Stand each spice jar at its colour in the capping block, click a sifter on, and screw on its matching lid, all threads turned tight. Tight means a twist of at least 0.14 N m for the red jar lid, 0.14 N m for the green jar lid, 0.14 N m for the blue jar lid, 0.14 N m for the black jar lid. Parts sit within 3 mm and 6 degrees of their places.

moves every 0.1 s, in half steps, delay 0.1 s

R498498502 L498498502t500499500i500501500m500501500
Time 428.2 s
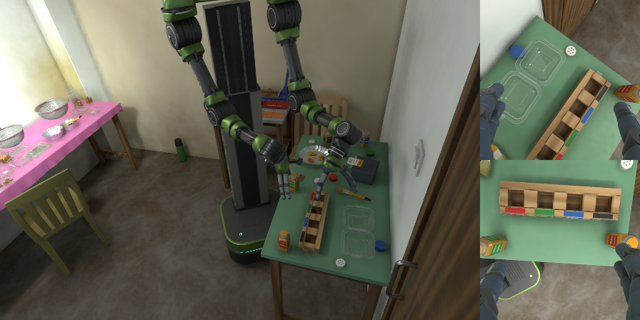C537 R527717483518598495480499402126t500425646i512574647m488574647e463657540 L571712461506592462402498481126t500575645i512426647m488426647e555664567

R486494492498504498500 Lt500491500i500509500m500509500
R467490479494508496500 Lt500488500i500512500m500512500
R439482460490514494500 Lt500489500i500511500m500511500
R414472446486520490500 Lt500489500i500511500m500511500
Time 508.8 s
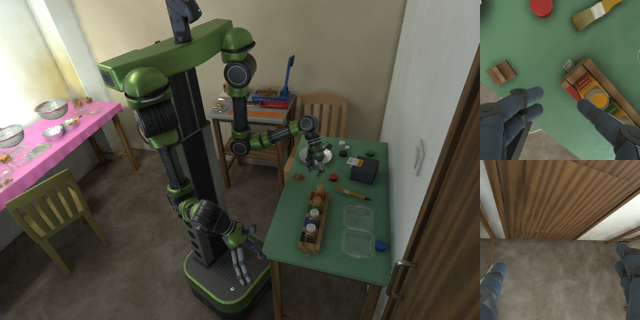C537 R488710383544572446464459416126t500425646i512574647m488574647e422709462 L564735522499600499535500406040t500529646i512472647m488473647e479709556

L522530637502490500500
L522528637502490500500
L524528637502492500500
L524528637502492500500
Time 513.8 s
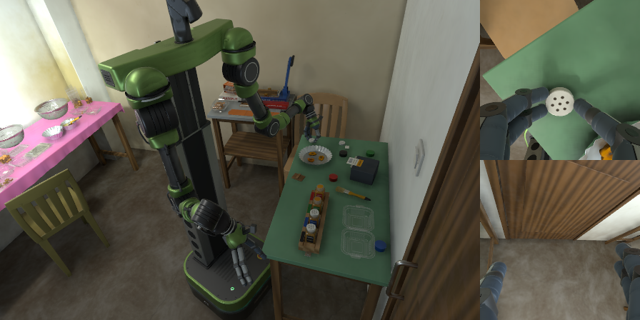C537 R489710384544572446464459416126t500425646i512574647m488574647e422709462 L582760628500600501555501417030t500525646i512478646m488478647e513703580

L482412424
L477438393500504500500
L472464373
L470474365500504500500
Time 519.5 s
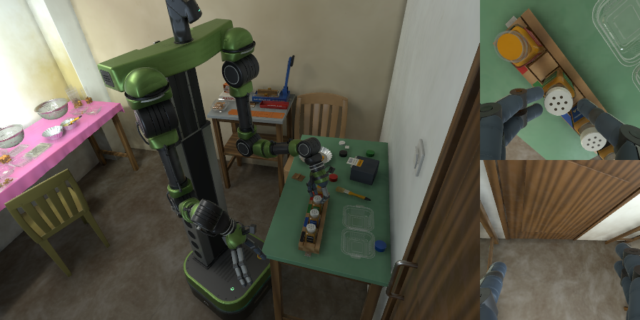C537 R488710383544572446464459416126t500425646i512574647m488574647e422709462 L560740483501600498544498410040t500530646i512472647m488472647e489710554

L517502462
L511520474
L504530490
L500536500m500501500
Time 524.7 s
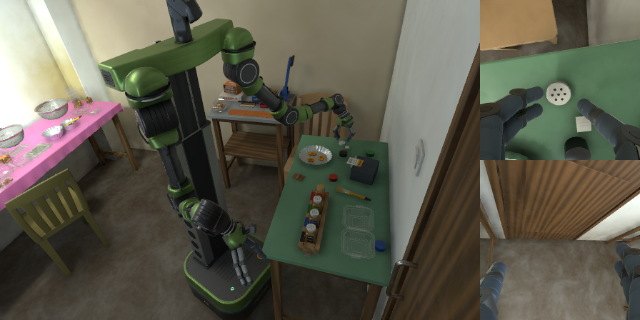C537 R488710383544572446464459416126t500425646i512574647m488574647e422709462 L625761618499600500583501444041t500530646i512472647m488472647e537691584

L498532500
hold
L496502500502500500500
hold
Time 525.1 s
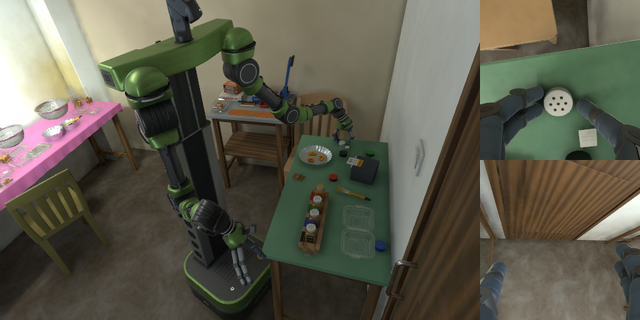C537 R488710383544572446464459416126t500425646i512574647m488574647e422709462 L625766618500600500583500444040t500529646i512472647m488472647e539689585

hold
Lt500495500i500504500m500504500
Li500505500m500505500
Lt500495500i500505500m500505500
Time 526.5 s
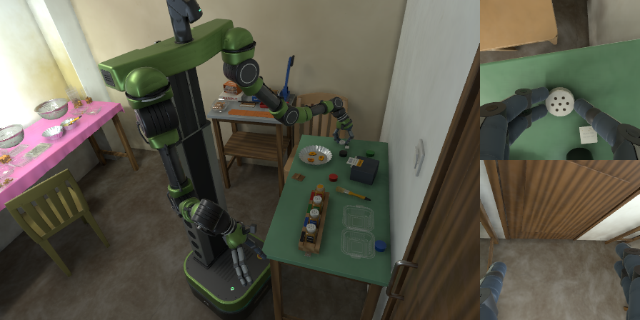C537 R489710384544572446464459416126t500425646i512574647m488574647e422709462 L624764618500600501582501443030t500525645i512478646m488478646e537691584

L449446411500510500500
L439458396500510500500
L435468386500510500500
L435472384500510502500
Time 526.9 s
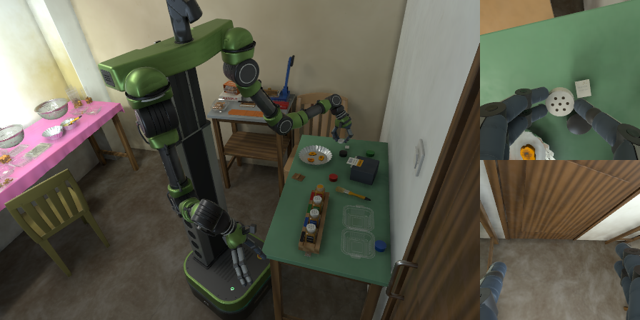C537 R488710383544572446464459416126t500425646i512574647m488574647e422709462 L618754605500600501579501439030t500525645i512478646m488478646e527699575

L435474384498510502500
L435474386498510502500
L435474384498510500500
L435472386500510500500
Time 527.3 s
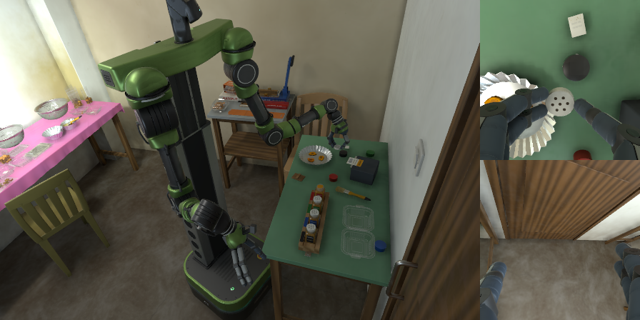C537 R488710383544572446464459416126t500425646i512574647m488574647e422709462 L607750585500600501576501435030t500525645i512478646m488478646e514706565

L435472386500510500500
L435472386498510500500
L437474386498510500500
L437474386498510500500
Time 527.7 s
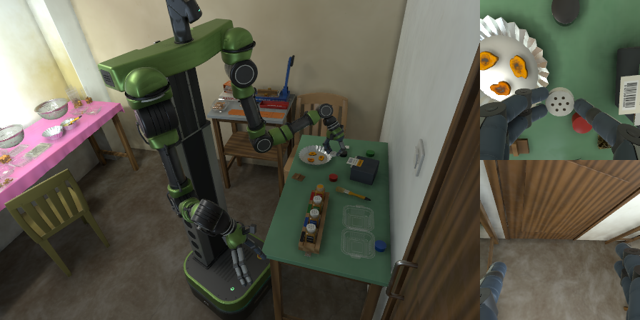C537 R488710383544572446464459416126t500425646i512574647m488574647e422709462 L596745565500600502572501430030t500525645i512478646m488478646e502709557

L437474386498510500500
L437472386498512500500
L437472386498512502500
L435474386498510502500
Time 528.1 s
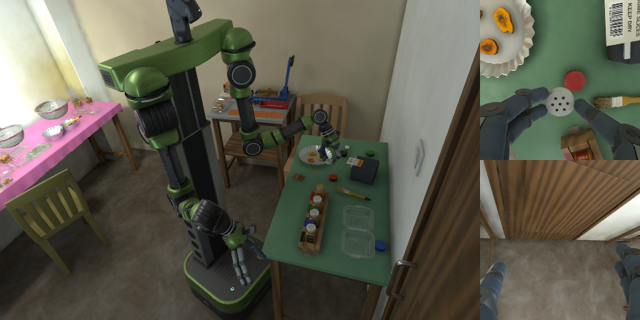C537 R488710383544572446464459416126t500425646i512574647m488574647e422709462 L586740545500600501567501426030t500525645i512478646m488478646e491710554

L435474388500510502500
L437474388500510500500
L437472388498510500500
L437474386498510500500
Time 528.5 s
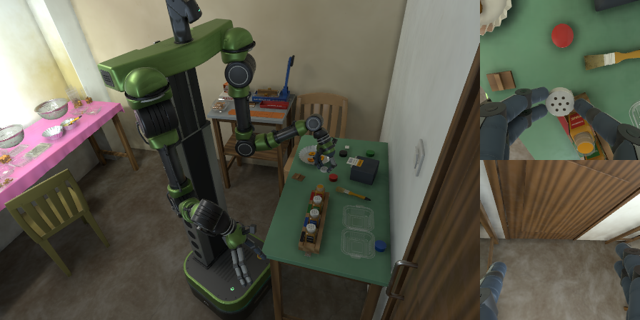C537 R488710383544572446464459416126t500425646i512574647m488574647e422709462 L575736525500600502562502422030t500525645i512478646m488478646e485710555

L437480390498510500500
L441490398498510500500
L458510425498508500500
L475528455498506500500
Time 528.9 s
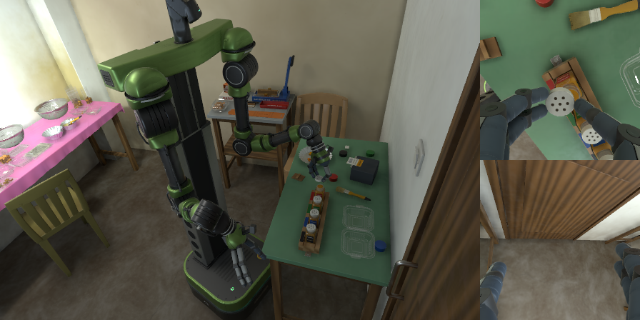C537 R488710383544572446464459416126t500425646i512574647m488574647e422709462 L563733504500600502557501418030t500525645i512478646m488478646e484710557

L487528482
hold
hold
hold
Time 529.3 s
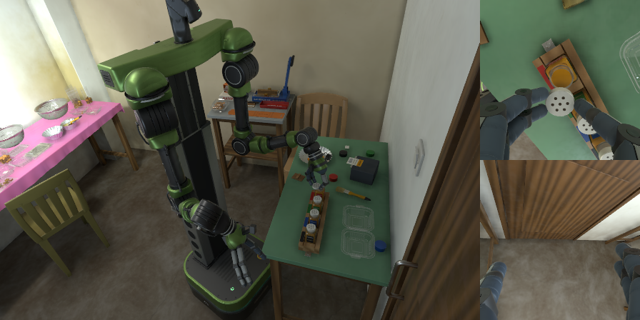C537 R488710383544572446464459416126t500425646i512574647m488574647e422709462 L561736500500600501555501417030t500525645i512478646m488478646e483710558

hold
hold
L500500502
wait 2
L512500512498500500500
L525504519498500502500
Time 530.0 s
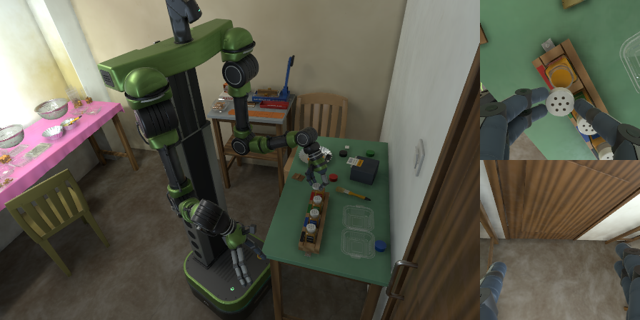C537 R488710383544572446464459416126t500425646i512574647m488574647e422709462 L562737500500600501555501417030t500525645i512478646m488478646e483710558

L531510523496500502500
L527516519
L516518514
L506518508
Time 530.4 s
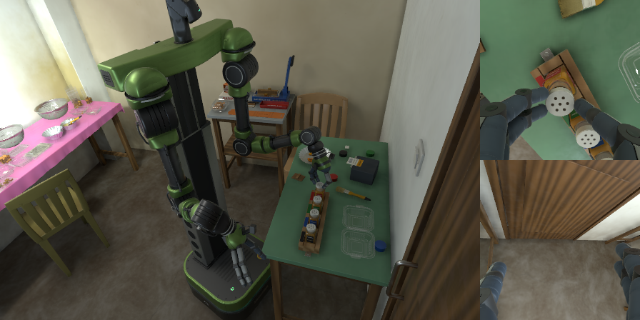C537 R488710383544572446464459416126t500425646i512574647m488574647e422709462 L566739503499600499555500417030t500525645i512478646m488478646e484710557

L500514504
hold
Li500501500
hold
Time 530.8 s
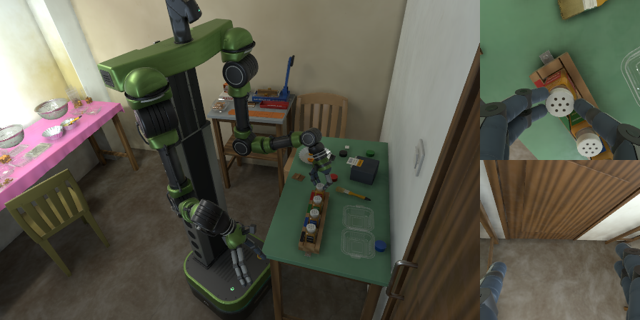C537 R488710383544572446464459416126t500425646i512574647m488574647e422709462 L567741504499600499555500417030t500525645i512478646m488478646e484710557

hold
Lt500499500m500501500
Lt500501500i500499500m500501500
Lt500502500i500498500m500498500
Lt500503500i500497500m500497500
Lt500503500i500496500m500496500
Li500496500m500496500
Lt500501500m500497500
Li500498500m500498500
hold
Li500499500
L502490498
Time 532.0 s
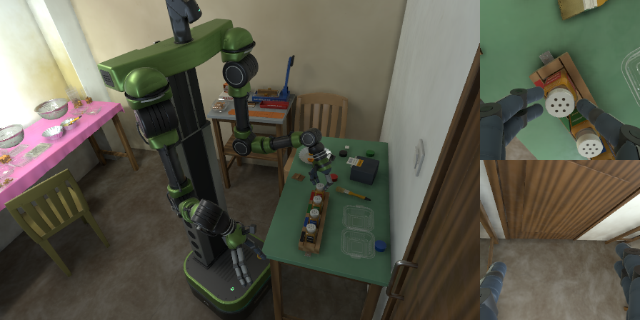C537 R488710383544572446464459416126t500425646i512574647m488574647e422709462 L567741504499600499555500417039t500529645i512473646m488472647e484710557

L504478492
L511474480502500500500
L519482467
L521500465
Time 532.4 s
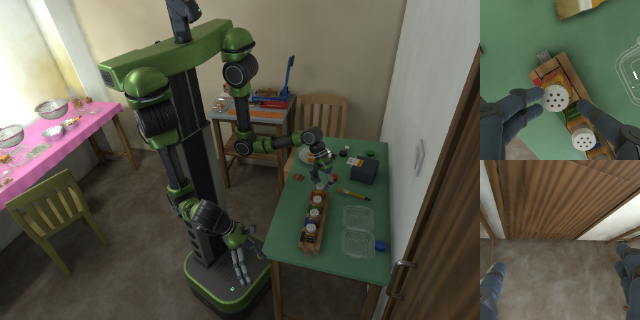C537 R488710383544572446464459416126t500425646i512574647m488574647e422709462 L568738502499600500555500417039t500529645i512472646m488472647e486710556

L513518476502500500500
L506530490
L500536498
L498540500
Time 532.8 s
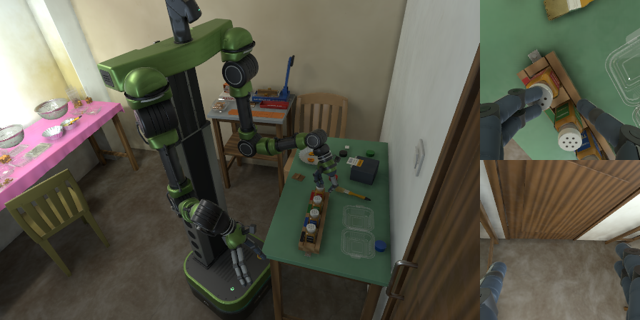C537 R488710383544572446464459416126t500425646i512574647m488574647e422709462 L570739498499600501555502417041t500529645i512471646m488471646e490710553

hold
L500536500i500501502
Li500501503m500501503
hold
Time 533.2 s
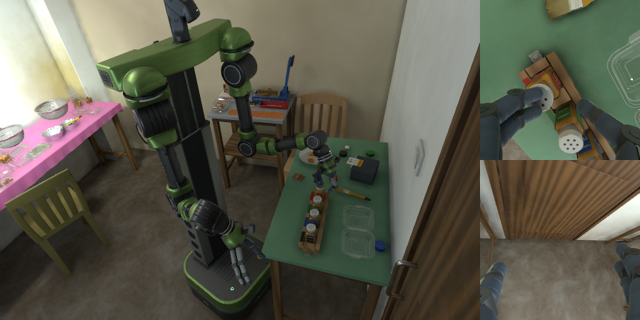C537 R488710384544572446464459416126t500425646i512574647m488574647e422709462 L570740498499600503555503417040t500529645i512471644m488471644e491710553

Li500501504m500501504
L500522500494504496500
L500498498494512492500m500502504
L513488480496522488500
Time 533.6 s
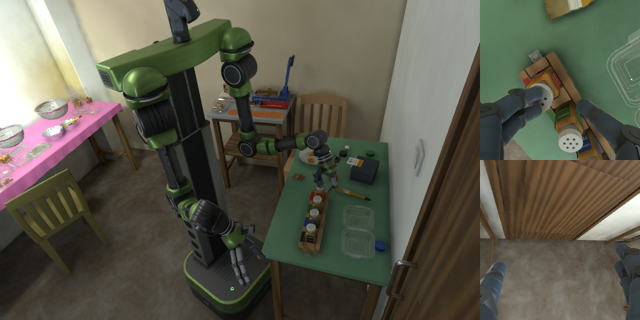C537 R488710383544572446464459416126t500425646i512574647m488574647e422709462 L570739498499600503554503416041t500529645i512471647m488471646e492710552

L535488447495534482500i500502502
L554498414497540480500i500501499
L563512396497544478500m500501498
L565524390499544478500i500500498m500500498
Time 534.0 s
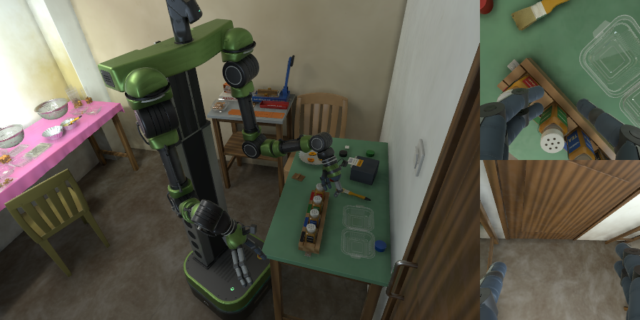C537 R489710383544572446464459416126t500425646i512574647m488574647e422709462 L578739485510600501534498406039t500529645i512473648m488473649e499709547

L569530388499544478500m500499498
L569534386499544478500
L571534386499546478500
L571534386499546478500
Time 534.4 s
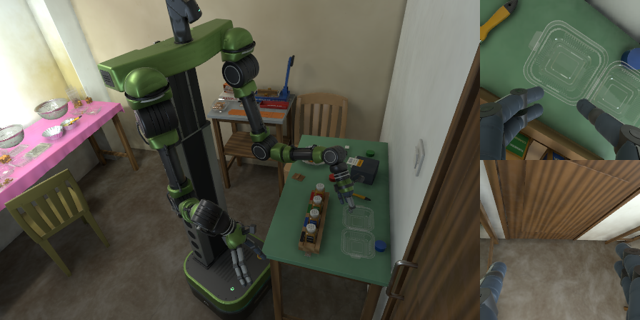C537 R488710383544572446464459416126t500425646i512574647m488574647e422709462 L589744468521598498511496401039t500529645i512473647m488472647e507707540

L571532386499546478500
L569532388499544478500
L567532390499542478500
L559528402499538480500
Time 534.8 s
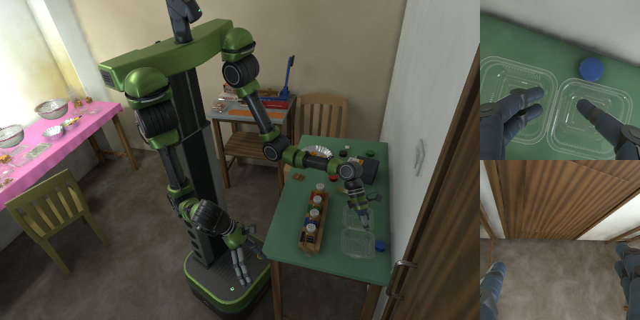C537 R488710383544572446464459416126t500425646i512574647m488574647e422709462 L602750448531595492484497401040t500529645i512472647m488472647e520700528

L548522423500532484500
L533514449500522488500
L517506475500512494500
hold
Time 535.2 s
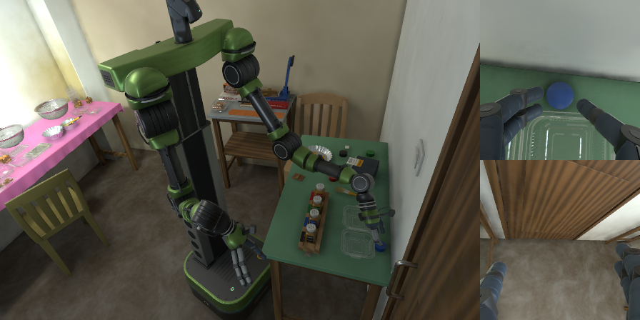C537 R488710383544572446464459416126t500425646i512574647m488574647e421709462 L610754435538592486467500406040t500529645i512472647m488472647e530691517

hold
hold
hold
L500514500t500506500i500494500m500494500
L500528500
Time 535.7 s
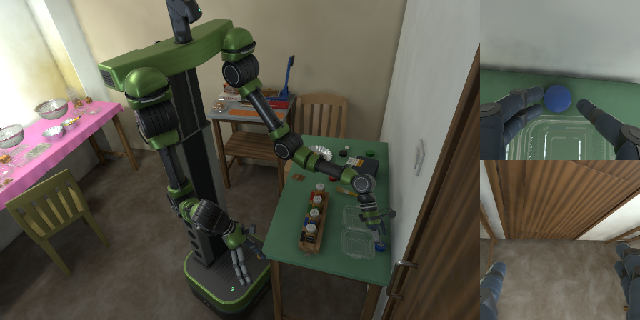C537 R488710383544572446464459416126t500425646i512574647m488574647e421709462 L611754435538591486466500406040t500529645i512472647m488472647e532690516

L502544500i500494500
L502550500
L502546500
L502536500
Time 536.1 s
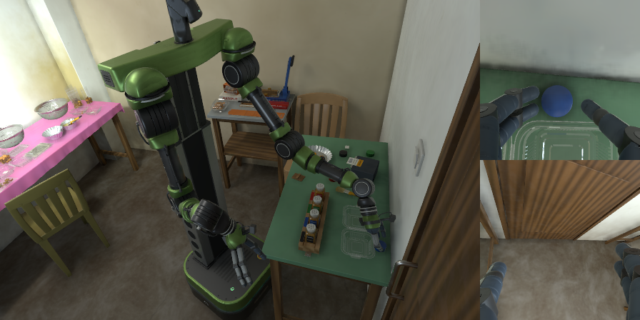C537 R488710383544572446464459416126t500425646i512574647m488574647e421709462 L611761434538591486466500406051t500534645i512467647m488467647e533688515

L500522502
hold
hold
hold
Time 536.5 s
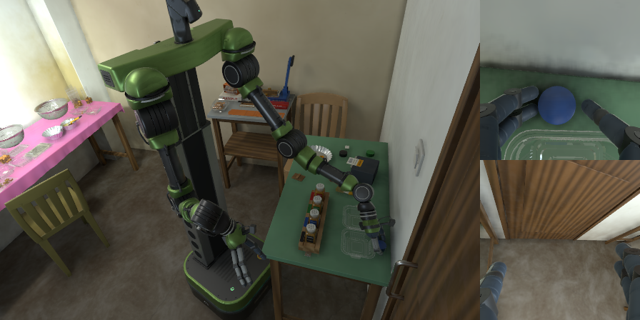C537 R488710383544572446464459416126t500425646i512574647m488574647e421709462 L612765434538591486466500406051t500535645i512466647m488467646e535686513

hold
Lt500495500i500505500m500505500
L498502502
Li500505500
Lt500495500i500505500
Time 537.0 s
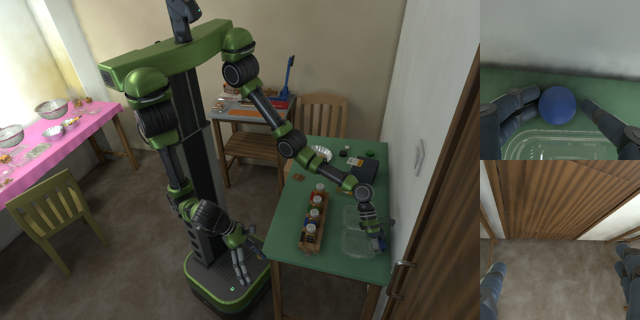C537 R488710383544572446464459416126t500425646i512574647m488574647e421709462 L612765434538591486466500406046t500532645i512469647m488467646e535686513

Lt500495500i500505500m500505500
Lt500495500i500505500m500500501
Lt500499500i500502500m500501500
Lt500496499i500505499m500504500
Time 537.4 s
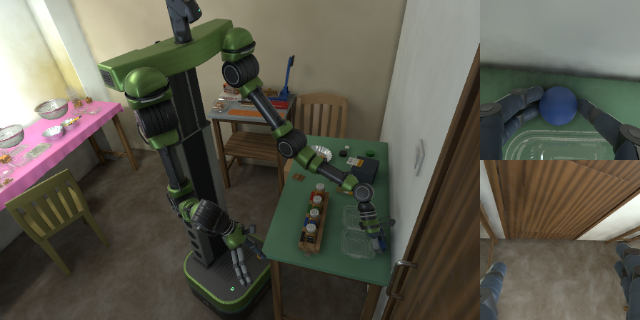C537 R488710383544572446464459416126t500425646i512574647m488574647e421709462 L612765434538591486466500406040t500527646i512472647m488469646e535686513

Lt500492498i500508498m500508499
Lt500490497i500509498m500509499
L498490502t500489497i500511497m500509498
L498466502i500512497m500508499
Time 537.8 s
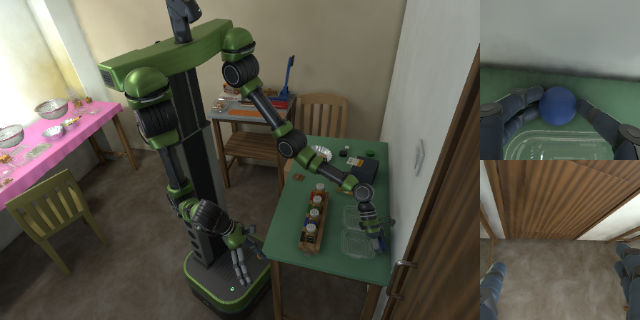C537 R488710383544572446464459416126t500425646i512574647m488574647e421709462 L612765434538591486466500406037t500526645i512472647m488470646e535686513

L496436502498494500500t500492498i500510497m500506499
L490408504498482500500t500494499i500509498m500505500
L472398513500474500500
L449398521500472500500t500492498m500505499
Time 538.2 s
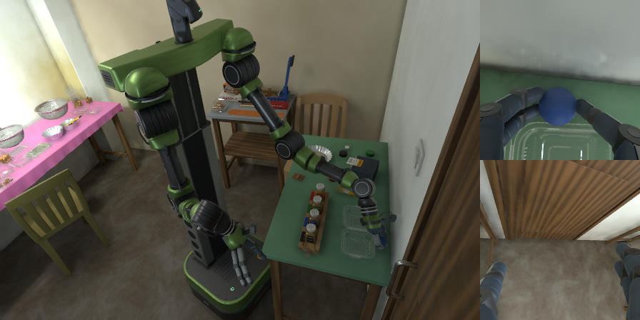C537 R488710383544572446464459416126t500425646i512574647m488574647e421709462 L612757434538591487469500405037t500526645i512473647m488471646e532690515

L423418532500474500500t500490497i500510497m500506498
L401442539500474500500t500489497i500511497m500507498
L389460545500476500500
L383470547502476500500
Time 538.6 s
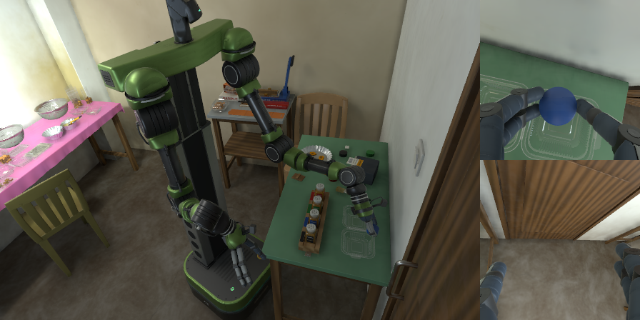C537 R488710383544572446464459416126t500425646i512574647m488574647e421709462 L600742439540591493484499401036t500526645i512473647m488471646e520698522

L383474547502476500500
L383476547500476500500
L383474547500476500500
L383474549500476500500
